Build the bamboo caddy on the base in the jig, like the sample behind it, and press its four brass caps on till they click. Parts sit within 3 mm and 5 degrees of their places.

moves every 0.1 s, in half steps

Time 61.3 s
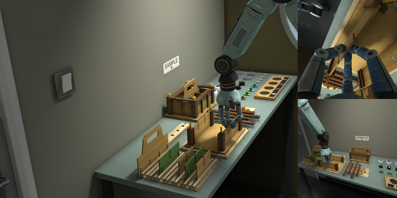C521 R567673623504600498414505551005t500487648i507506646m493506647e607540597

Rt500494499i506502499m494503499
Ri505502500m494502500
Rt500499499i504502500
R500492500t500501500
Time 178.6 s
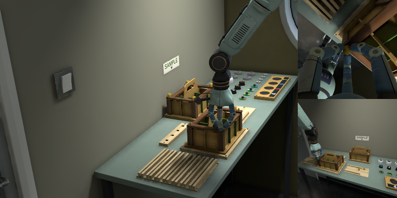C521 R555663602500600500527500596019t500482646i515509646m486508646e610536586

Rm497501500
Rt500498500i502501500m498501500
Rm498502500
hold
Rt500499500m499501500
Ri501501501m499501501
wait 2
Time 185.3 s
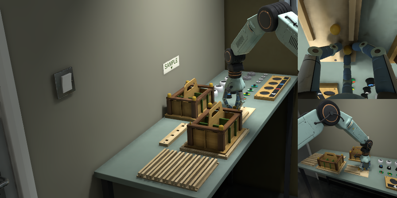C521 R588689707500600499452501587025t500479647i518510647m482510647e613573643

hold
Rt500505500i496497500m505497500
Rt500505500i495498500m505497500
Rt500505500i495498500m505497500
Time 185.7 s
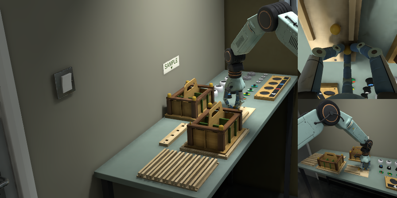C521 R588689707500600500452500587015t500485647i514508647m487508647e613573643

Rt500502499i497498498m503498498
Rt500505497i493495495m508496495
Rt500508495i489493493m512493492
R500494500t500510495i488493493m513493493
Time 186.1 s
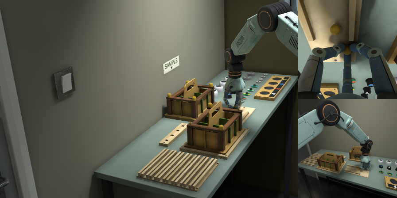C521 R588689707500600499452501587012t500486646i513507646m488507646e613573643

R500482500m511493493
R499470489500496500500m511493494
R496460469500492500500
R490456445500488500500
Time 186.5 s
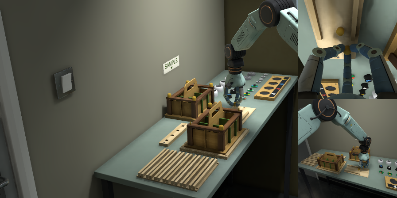C521 R587682703500600500448500585012t500486646i512507646m488507646e614568640

R488456423500482500500
R488462412500480500500
R488462410498478501500
R487462411497478499500
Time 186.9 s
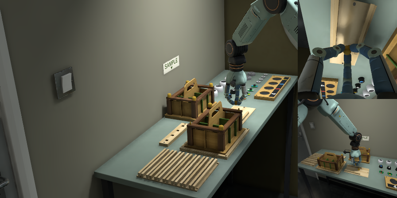C521 R585673684500600500435500576012t500486646i512507646m488507646e614554627

R486462409497478499500
R486462409499478498500
R488462408499478498500
R488462410498478501500
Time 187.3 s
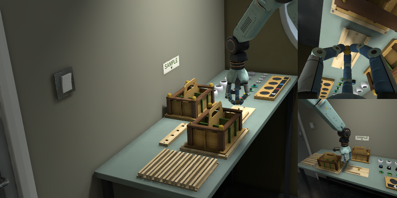C521 R582665663500600500423500564012t500486646i512507646m488507646e615543612

R487462411498480501500
R487466415497480499500
R489472425497482499500
R493488445497488499500
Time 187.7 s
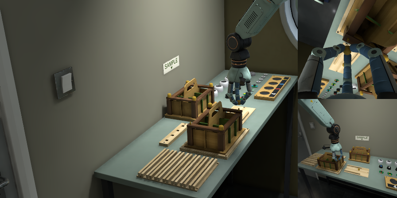C521 R580658646500600500415500553012t500486646i512507646m488507646e620535599

R496508473498494501500i489492494m510492494
R496516493
hold
hold
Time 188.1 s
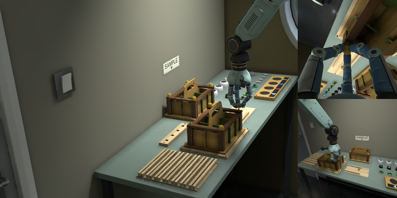C521 R580660644500600499414500551012t500486646i512507646m488507646e619535598

hold
hold
R500502500
R498504501
R498508501
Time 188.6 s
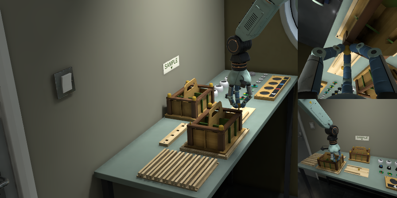C521 R580660644500600499414500552012t500486646i512507646m488507646e619535599

R500510500
R500510500
R500510500
R500510500
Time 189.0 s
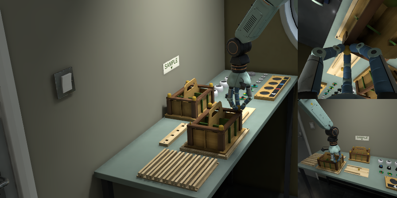C521 R579663644500600499414500552012t500486646i512507646m488507646e618536600

hold
R500502500
hold
hold
Rt500507497i492494496m508494496
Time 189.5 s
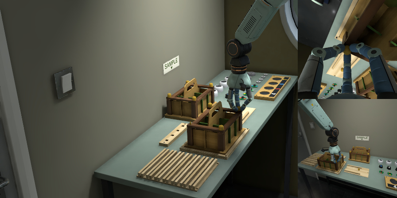C521 R579664644500600499414500552012t500486646i513507646m488507646e618536600

Rt500502499i497498499m503498499
Rt500499500i501501500m499501500
Rt500497500i503502500m497501500
Rt500495500i504502500m496502500
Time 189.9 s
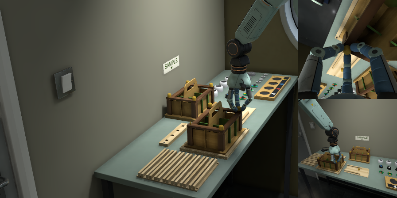C521 R579663644500600499414500552017t500483647i515508647m486508647e618536600

Rt500495500i504503500m495503500
Rt500497500i503502500
hold
hold
hold
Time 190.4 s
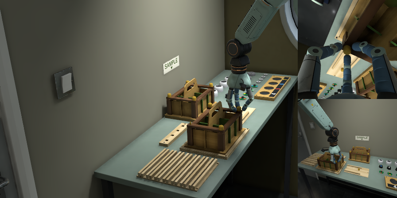C521 R579664644500600499414500552026t500479647i518510647m482510647e618536600

R500488500t500505500i496498500m505498500
R502474499
R502474499t500505500i495498500m505497500
R500482500499500498500t500505500i495497500m505497500
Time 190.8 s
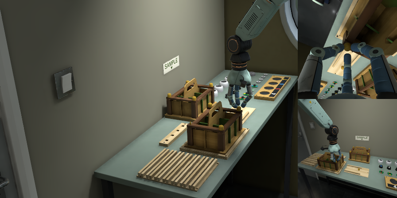C521 R580660644500600499414500552017t500484647i515509647m486509647e620535598

R498488501t500505500i495497500m505497500
Rt500505500i495497500m505497500
R500500500t500505500i495497500m505497500
R500504500t500505500i495497500m505497500
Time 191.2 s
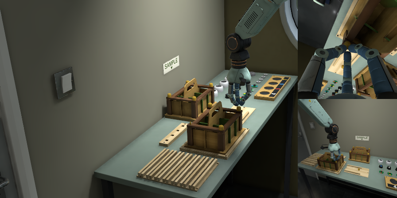C521 R580658644501600499414501552004t500490647i509505647m491505647e620535598

R500508500t500505500i495497500m505497500
R500510500t500504498i495497497m506497497
R500514500t500508496i490494494m510494494
R500518500t500505497i493496496m507496496
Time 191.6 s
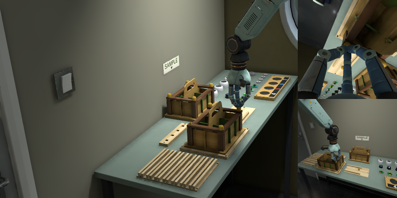C521 R579660644500600499414501551000t500493647i507504647m494504647e619535598

R502520499t500507497i491495495m509495495
R502522499
R502522499
hold
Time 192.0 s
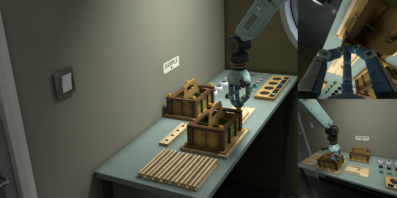C521 R579660644500600499414500551000t500493647i507503647m494503647e619535599

hold
R501510497t500505497i492496496m508496496
R502494499t500497499i500500498m500500498
R502472508t500489500i508505500m491505500
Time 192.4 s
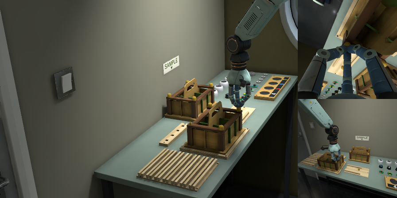C521 R580659644501600499414501551001t500491646i507504646m493504646e619535598

R504456521t500487500i511507500m488507500
R507484546
R511524571
R512548583
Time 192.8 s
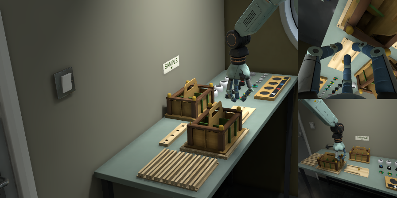C521 R581659656501600498414501552025t500479646i517510647m482510647e619536602

R513554589
R514552587503500501500i501500500
R514554587
R514554587
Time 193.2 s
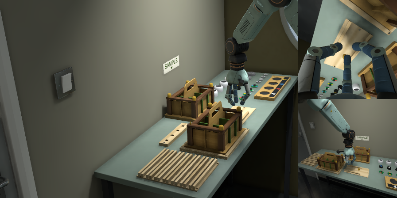C521 R584670675500600498414501552026t500479646i518510647m482511647e614547618

R513552585
R511550580
R512546572
R508532552
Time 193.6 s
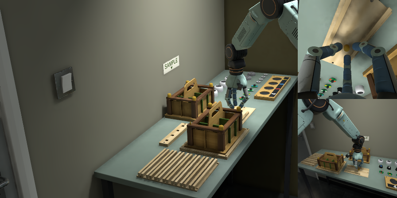C521 R586681692500600498414501552026t500479646i518510647m482511647e613559632

R504520531
R502510513
hold
R500500500
hold
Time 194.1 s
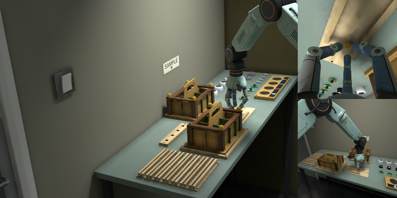C521 R587683695500600499414501552026t500479646i518510647m482511647e613562635

hold
R500506500
R500514500
R500522500
R500524500
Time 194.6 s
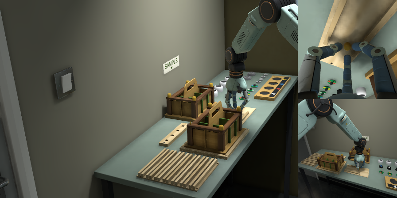C521 R587685695500600499414501552026t500479646i518510647m482511647e612564636

R500522500
R500516500
R500508500
hold
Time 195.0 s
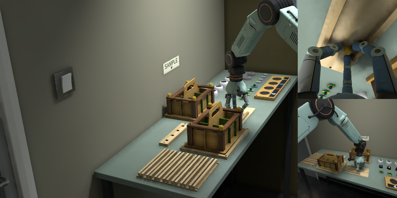C521 R587689695500600499414501552026t500479646i518510647m482510647e612566637

R500502500
hold
R500502500500498500500t500505500i495498500m505498500
hold
R500502500500500500500t500505500i495497500m505497500
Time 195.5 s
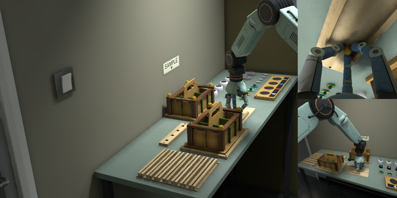C521 R587689695500600499414500551018t500483647i515509647m485509647e612566637

Rt500505500i495497500m505497500
Rt500505500i495497500m505497500
Rt500501499i497499499m502499499
Rt500505497i493496496m507496496
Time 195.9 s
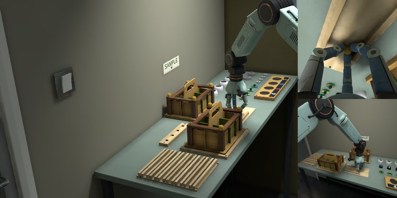C521 R587689695500600499414500551014t500485647i513508647m487508647e612566637

Rt500508495i488493493m511493493
R500500500t500510495i488493492m513493492
R500488500i488493493
R500472500t500509496m512494493
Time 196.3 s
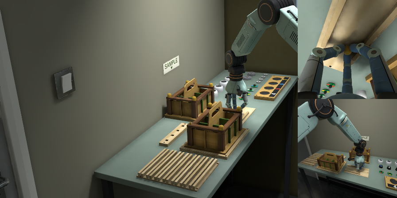C521 R587687695500600499414500551012t500486646i512507646m488507646e612565637

R498446496
R493426490m511494494
R479416477
R467418461
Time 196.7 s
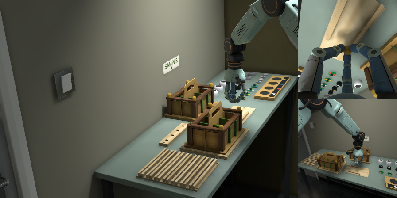C521 R584671691500600500414500551012t500486646i512507646m488507646e614557630

R454432443
R447452430
R440464425
R440472425
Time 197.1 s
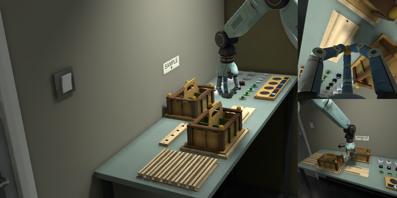C521 R572661676500600500414500551012t500486646i512507646m488507646e612548618

R438474421
R438474421
R438474421
R437472422
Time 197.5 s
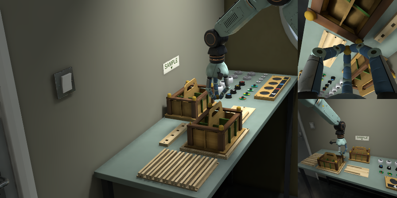C521 R559655658501600500414500551012t500486646i512507646m488507646e609544608

R438474421
R438474421
R438474421
R439472423
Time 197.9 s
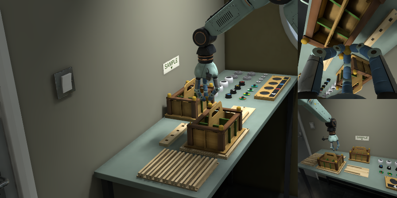C521 R545649641501600500414500551012t500486646i512507646m488507646e607542600

R438474421
R439478423
R439496423
R442520428
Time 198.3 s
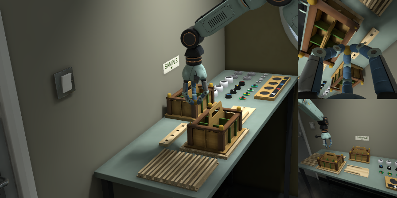C521 R532647624501600500414501551012t500486646i512507646m488507646e603542594

R460550451
R476568470
R491558487i489492493m512495494
R498536496
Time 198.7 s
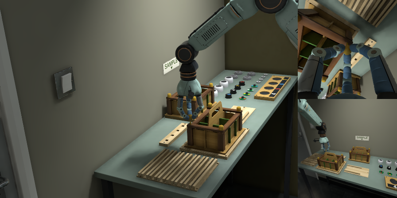C521 R528659618501600500414501551012t500486646i513507646m488507646e595547593

R500518500
hold
hold
hold
R501500502
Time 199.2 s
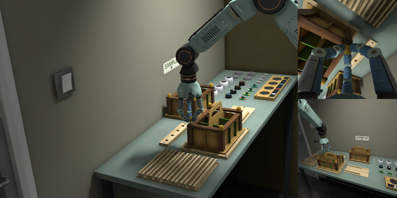C521 R528660618500600500414500551012t500486646i513506646m488507646e594548593

R501502502
R501506502i487493493m510494494
R501510502
R500510500
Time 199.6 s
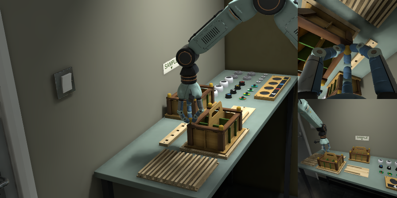C521 R528662618500600500414500551012t500486646i513507646m488507646e594548594

R500510500
R500512500
R500510500
hold
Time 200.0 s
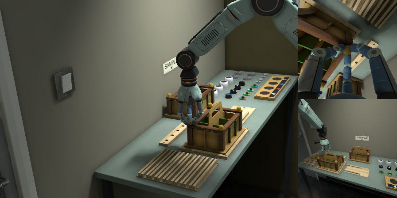C521 R528664618500600500414501551012t500486646i513507646m488507646e593549594

hold
hold
Rt500505498i494496497m505497498
Rt500499500i499500500m501500500
Rt500498500i502501500m498501500
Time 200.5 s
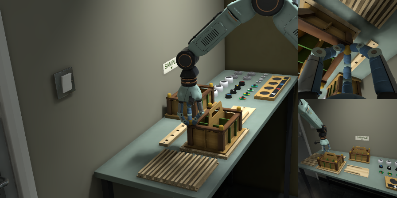C521 R528664618500600500414500551014t500485647i514507647m487507647e593549594

Rt500496500i503502500m497502500
Rt500496500i504502500m496502500
Ri503502500m497502500
Rt500498500
Ri501501500m498501500
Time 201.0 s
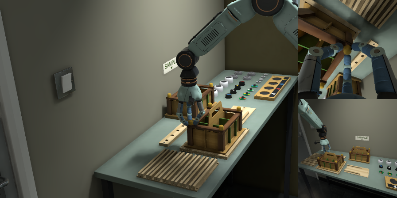C521 R528664618500600500414500551024t500480646i518510647m483510646e593549594

Rt500499500
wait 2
R500486500t500505500i495497500m504498500
R499474498
R499474498t500505500i495497500m504498500
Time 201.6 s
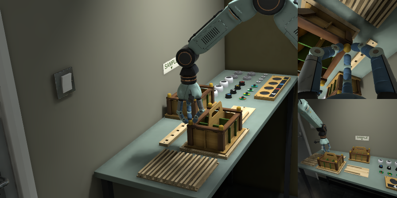C521 R528661618500600500414500551019t500483647i515508647m485509647e594548593

R500482500t500505500i495497500m504497500
R500488500t500505500i495497500m504497500
Rt500505500i495497500m504497500
Rt500505500i495497500m505498500
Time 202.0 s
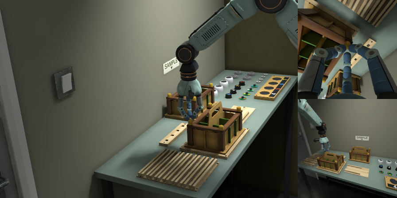C521 R528658618500600500414500551007t500489647i509505647m489506647e595547593

R500504500t500505500i495497500m505498500
R500508500t500505500i496498499m505497500
R500512500m505497500
R500516500t500504498i493496496m505497497
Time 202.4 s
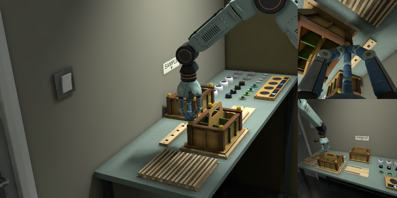C521 R528660618500600500414500551000t500493648i507504648m493505648e595548593

R500518500t500505497i492495496m506496496
R502520499t500508496i489493494m509495494
R502522499
R502524499
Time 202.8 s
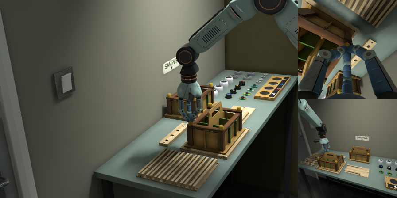C521 R527660618499600500414499551000t500493647i506504648m492504647e594548593

hold
R503522501
hold
R503520501t500506497i490494495m508496496
R502508499t500488504i507504503m493505503
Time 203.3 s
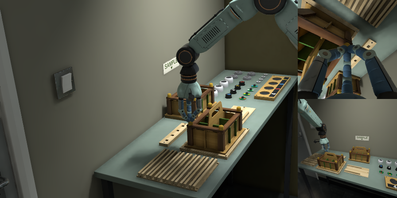C521 R527660618499600500414499551000t500493647i506504647m492504647e594548593

R502488499t500454507i540523506m461523506
R502454499t500433502i560535501m440535500
R507418496501500502500t500445495i554531495m447531495
R522404487t500467492i532518492m469518493
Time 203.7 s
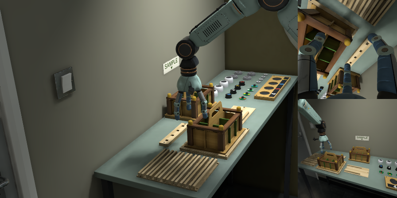C521 R528651618500600500414500551119t500432651i557533652m441534651e599544592

R538408477
R551422468
R556438465
R545458473
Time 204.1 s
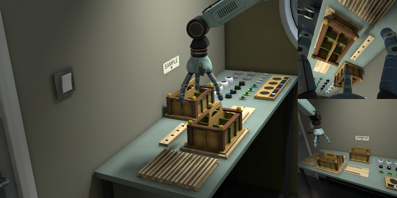C521 R538634611499600500414499551142t500418646i570541647m429541647e614534585

R530474483
R512490492
hold
hold
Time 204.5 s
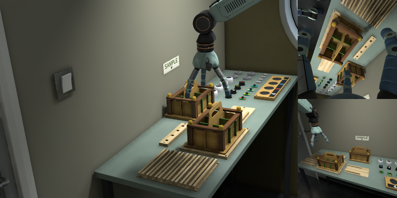C521 R542630609499600500414499551142t500418646i571541647m429541647e618532584

hold
hold
hold
hold
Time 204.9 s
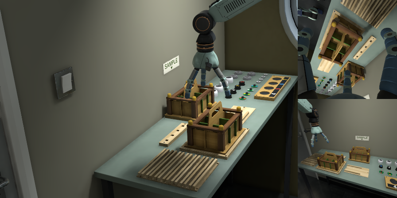C521 R542630609500600500414500551142t500418646i571541647m429541647e618532584

hold
hold
hold
hold
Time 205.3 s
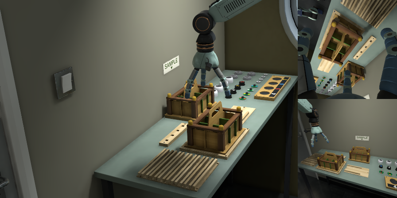C521 R542630609500600500414500551142t500418646i571541647m429541647e618532584

done
